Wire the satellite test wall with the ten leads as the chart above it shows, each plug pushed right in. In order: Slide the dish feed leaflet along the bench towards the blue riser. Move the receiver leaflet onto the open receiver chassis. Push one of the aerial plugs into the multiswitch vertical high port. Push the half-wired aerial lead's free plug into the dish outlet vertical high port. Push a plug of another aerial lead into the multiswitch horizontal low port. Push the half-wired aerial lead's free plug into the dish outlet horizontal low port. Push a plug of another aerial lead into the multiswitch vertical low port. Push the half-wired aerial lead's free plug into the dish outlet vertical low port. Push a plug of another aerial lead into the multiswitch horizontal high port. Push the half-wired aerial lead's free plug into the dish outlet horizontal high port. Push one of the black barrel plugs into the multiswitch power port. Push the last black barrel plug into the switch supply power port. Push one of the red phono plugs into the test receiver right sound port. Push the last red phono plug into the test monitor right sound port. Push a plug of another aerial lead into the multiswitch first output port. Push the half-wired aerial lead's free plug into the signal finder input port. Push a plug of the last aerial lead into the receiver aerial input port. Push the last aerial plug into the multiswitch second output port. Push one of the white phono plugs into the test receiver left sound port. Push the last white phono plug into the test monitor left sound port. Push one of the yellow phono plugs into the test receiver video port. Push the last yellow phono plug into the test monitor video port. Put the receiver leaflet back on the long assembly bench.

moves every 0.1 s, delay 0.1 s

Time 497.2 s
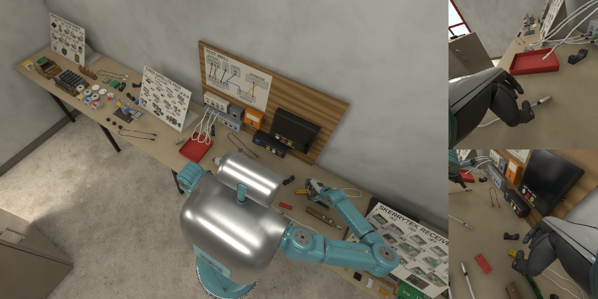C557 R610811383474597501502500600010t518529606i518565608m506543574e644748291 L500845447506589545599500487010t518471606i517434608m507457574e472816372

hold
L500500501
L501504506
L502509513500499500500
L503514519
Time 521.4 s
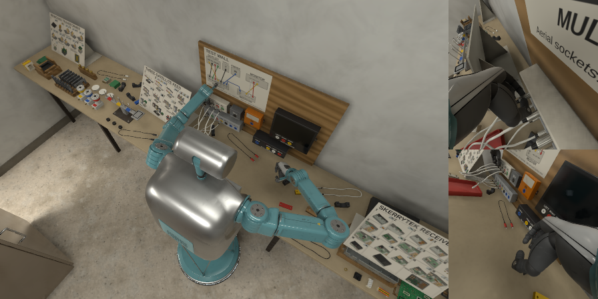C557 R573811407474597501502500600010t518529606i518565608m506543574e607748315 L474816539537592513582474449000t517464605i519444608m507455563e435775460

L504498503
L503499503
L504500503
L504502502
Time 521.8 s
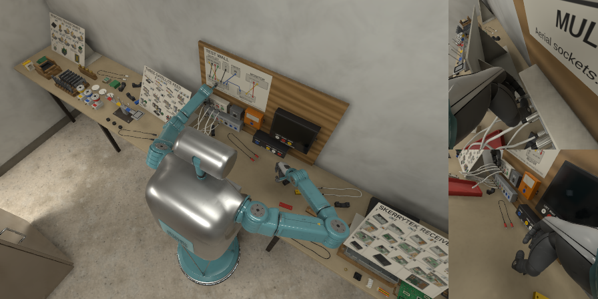C557 R573811407474597501502500600010t518529606i518565608m506543574e607748315 L474816540537592513582474448000t516464605i519444608m507455563e435775460

L505501501
L505500501
hold
L504499502
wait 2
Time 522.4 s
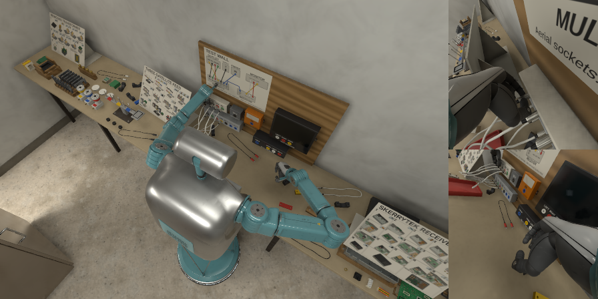C557 R573811407474597501502500600010t518529606i518565608m506543574e607748315 L474816540537592513582474448000t516464605i519444608m507455563e435775460

L505499502t505483491
L505499503
L505499504
L506499504
hold
L505499504
L504499503
L502499501t504487493i503514490
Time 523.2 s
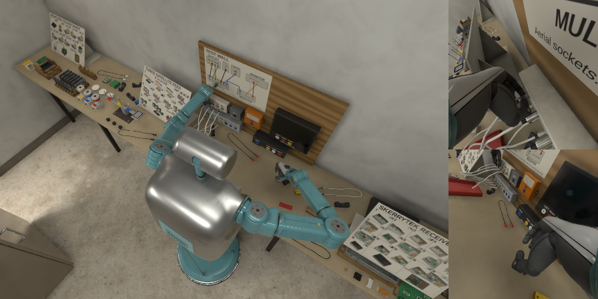C557 R573811407474597501502500600010t518529606i518565608m506543574e607748315 L474816540537592513582474448000t516464605i519444608m507455563e436775460

L501499499t501496498i501505497
L500499498t500501500i500499500
L500499498t499502500
L499499498t500503500i500498500
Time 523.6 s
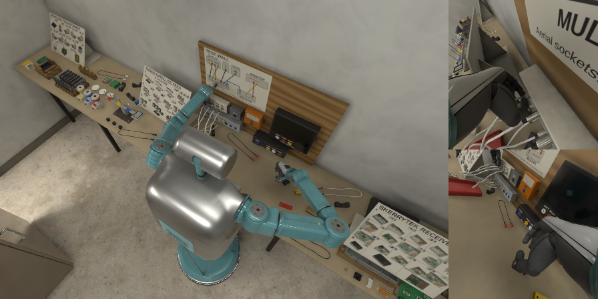C557 R573811407474597501502500600010t518529606i518565608m506543574e607748315 L474815539538592513581474448000t517464606i519443608m507455563e434776460

L497496497t500503500i500498500
L495493495t500505500i499493499m500500502
L489489489500502500500i499493499m500501506
L484486482500504500500t500503501m500502507
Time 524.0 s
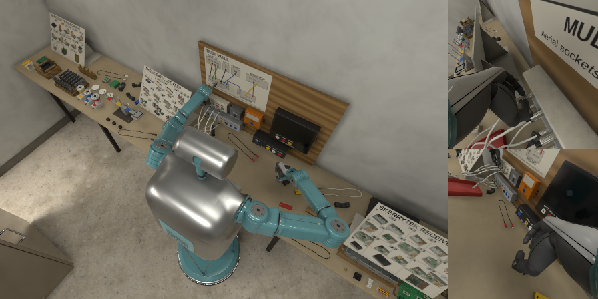C557 R573811407474597501502500600010t518529606i518565608m506543574e607748315 L473814538538592513581474448006t517468605i518439608m507455563e433776460

L478486472500506500500t501501501i500499500m500501507
L474488464500509500500m500500506
L478490458501513501500e450507484
L488493454503517502500e453503482
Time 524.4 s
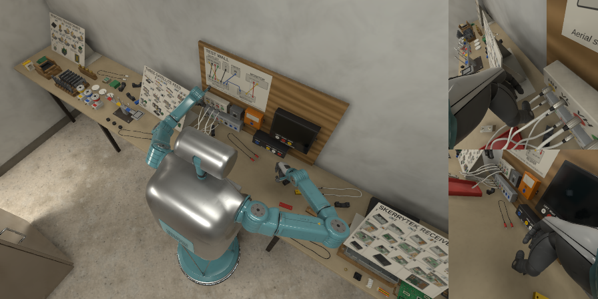C557 R573811407474597501502500600010t518529606i518565608m506543574e607748315 L464808527539592511576475440010t517471606i518435608m507457572e417781455

L504497451507521503500
L517500449510525503500
L526503449512528501500
L528503453512527500500
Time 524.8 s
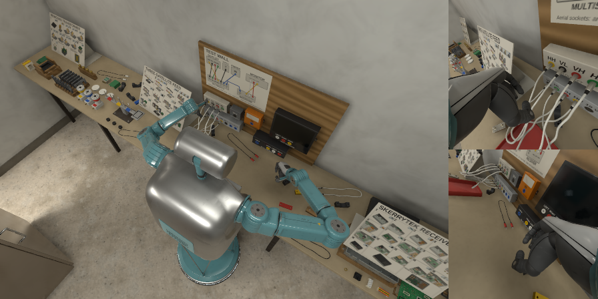C557 R573811407474597501502500600010t518529606i518565608m506543574e607748315 L466806503538592510551488415010t517471606i518435608m507457574e397783445

L522503464509521499500
L515502477506514499500
L507501489503507499500
hold
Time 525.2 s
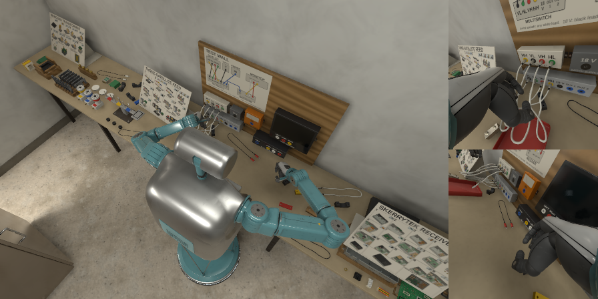C557 R573811407474597501502500600010t518529606i518565608m506543574e607748315 L474807490541591511528499404010t517471606i518435608m507457574e394784442

L500500500
hold
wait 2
B500502500
B499508500
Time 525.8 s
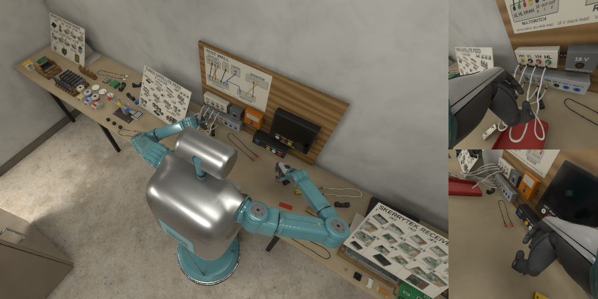C557 R573811407474597501502500600010t518529606i518565608m506543574e607748315 L475807490542590510526499403010t517471606i518435608m507457574e393784441

L500500500 B498516500
B496525500
B495534500
B494542500
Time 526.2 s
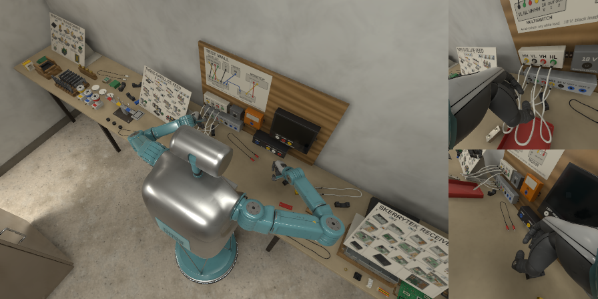C557 R568811410474597501502500600010t518529606i518565608m506543574e601748318 L469807492541590510526499403010t517471606i518435608m507457574e387784444

B493548500
B493553500
B492558500
B491562500
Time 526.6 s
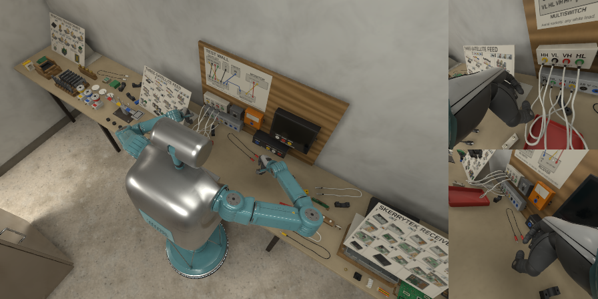C557 R548811419474597501502500600010t518529606i518565608m506543574e582748327 L450807501542590510526499403010t517471606i518435608m507457574e368784453

B491565500
B491566500
B491566500
B491566500
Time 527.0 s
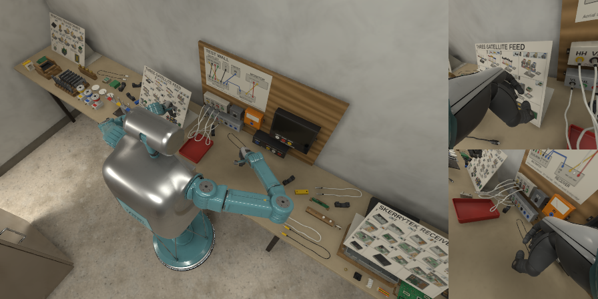C557 R522811432474597501502500600010t518529606i518565608m506543574e555748340 L423807514542590510526499403010t517471606i518435608m507457574e341784466

B491564500
B491561500
B492557500
B493552500
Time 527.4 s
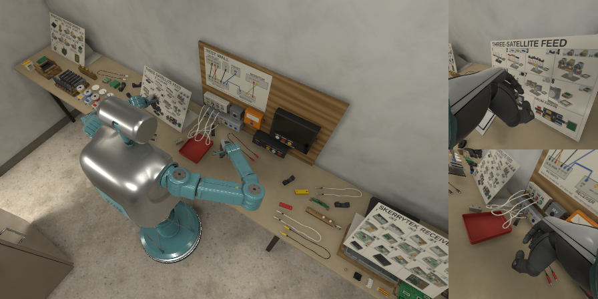C557 R492811446474597501502500600010t518529606i518565608m506543574e523748355 L394807528542590510526499403010t517471606i518435608m507457574e309784481

B494546500
B495539500
B496532500
B497524500
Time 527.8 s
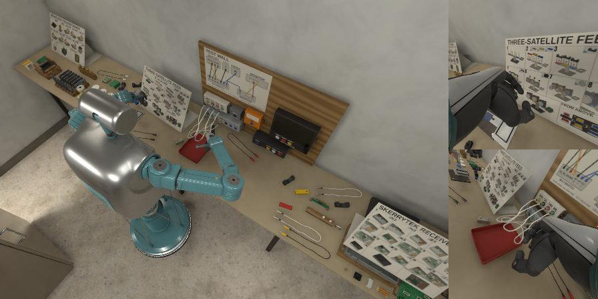C557 R476811454475597501502500600010t518529606i518565608m506543574e510748362 L377807536542590510526499403010t517471606i518435608m507457574e296784488

B498515500
B499507500
hold
hold
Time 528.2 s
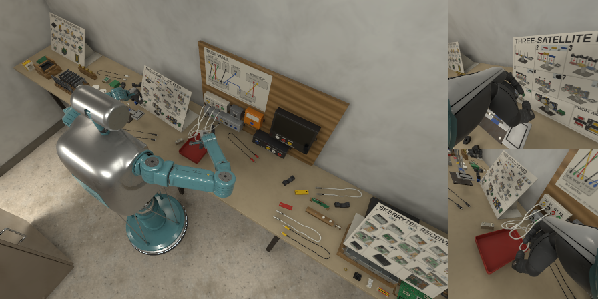C557 R469811457475597501502500600010t518529606i518565608m506543574e503748365 L370807539542590510526499403010t517471606i518435608m507457574e289784491

hold
hold
L506504496499502504500
L513508491498504508500
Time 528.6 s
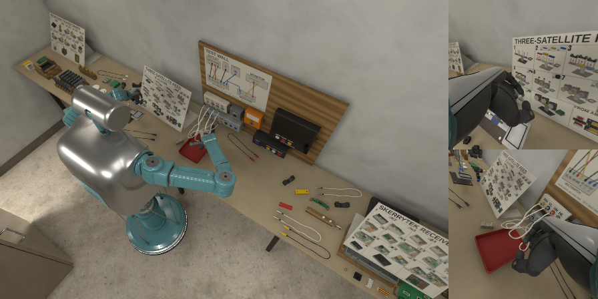C557 R469811457474597501502500600010t518529606i518565608m506543574e503748365 L371807539542590510526499403010t517471606i518435608m507457574e289784491

L522516483497508513500
L527524474497511517500
L525529467498514517500
L518533462499516512500
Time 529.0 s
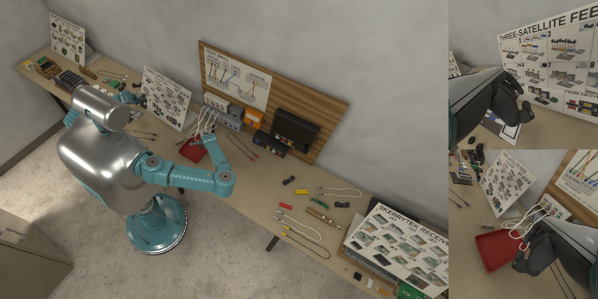C557 R469811457474597501502500600010t518529606i518565608m506543574e503748365 L379814532525597503515499401010t518471606i518435608m507457574e301789494

L504536459500516504500
L490536458500516495500e461497480
L477533461499515487500e438480476
L470531464497513482500e432466475
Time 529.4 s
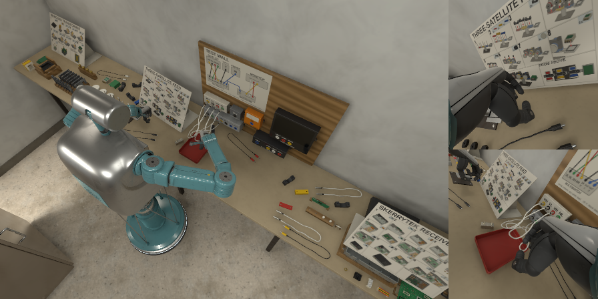C557 R469811457474597501502500600010t518529606i518565608m506543574e503748365 L380831513520598498489500401010t518471606i518435608m507457574e290790486

L470528470496510482500e443462479
L475526478496508484500e461468484
L485520487498505490500e480482490
L493514494499502495500e493495494
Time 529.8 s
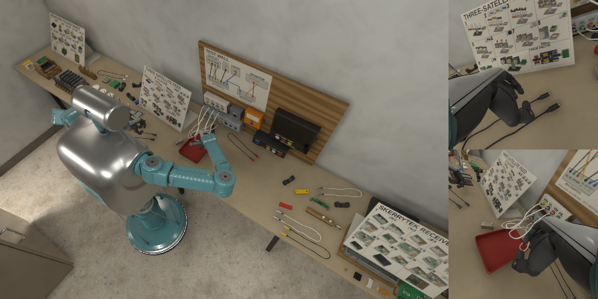C557 R469811457474597501502500600010t518529606i518565608m506543574e503748365 L370841501540591490476500403010t518471606i518435608m507457574e274779479

L497507498
hold
L500500501
hold
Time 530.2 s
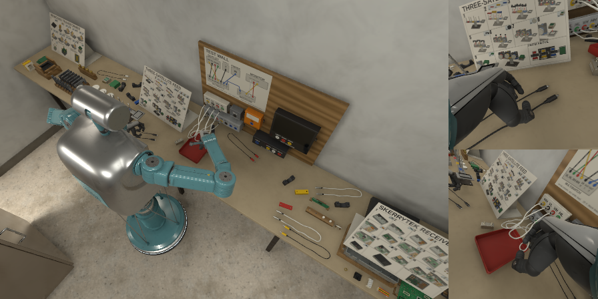C557 R469811457474597501502500600010t518529606i518565608m506543574e503748365 L368845500544589488474500403010t518471606i518435608m507457574e272777478

L501501500
L506503502
L513506505
L522510507
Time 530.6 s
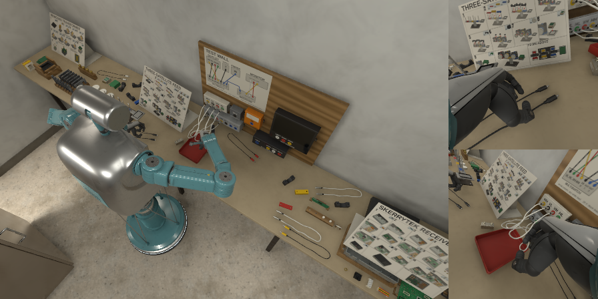C557 R469811457474597501502500600010t518529606i518565608m506543574e503748365 L369846500544589488474500403010t518471606i518435608m507457574e273779478

L527513508499500500500
L528514509
L524514509
L516514506
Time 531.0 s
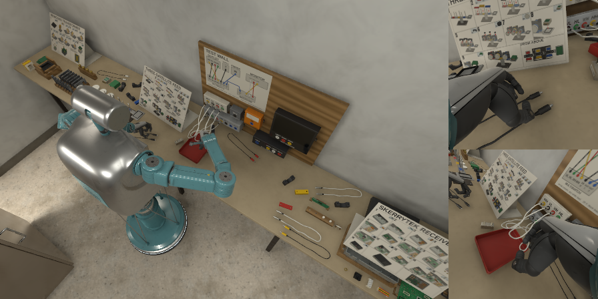C557 R469811457474597501502500600010t518529606i518565608m506543574e503748365 L380851503544589488474499403010t518471606i518435608m507457574e282789478

L508513504
L503509506
L502505509t500497500i500503500
L503504510t500495500i500505500
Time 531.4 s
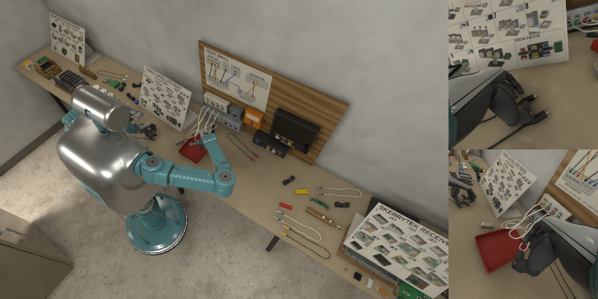C557 R469811457474597501502500600010t518529606i518565608m506543574e503748365 L384856506544589488474499403010t518471606i518435608m507457574e287794477

L502503508i500505500
L501502504i501505500
L500502502i501505500
Lt500498500i501505500
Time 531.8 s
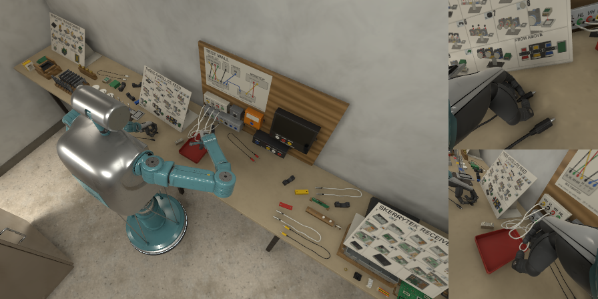C557 R469811457474597501502500600010t518529606i518565608m506543574e503748365 L385857509544589488474500403003t518467606i518441608m507457574e288794478

Lt500499499i500502499
Lt500491495i501508495m500500498
Lt502484490i503514490m500500497
Lt502483490i504515490m500500497
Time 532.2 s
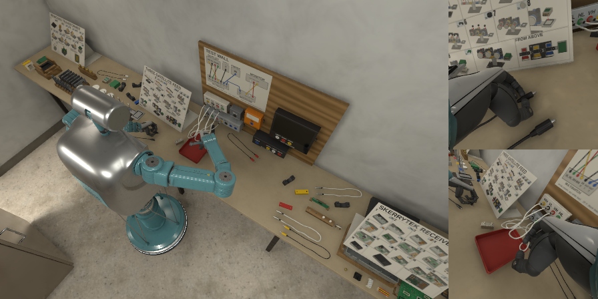C557 R469811457474597501502500600010t518529606i518565608m506543574e503748365 L385857510544589488474500403001t518466606i519444607m507457573e289794479

Lt502482491i503517490m500500497
Li504517490m500500497
Lt502482490m500500497
Lm500500497
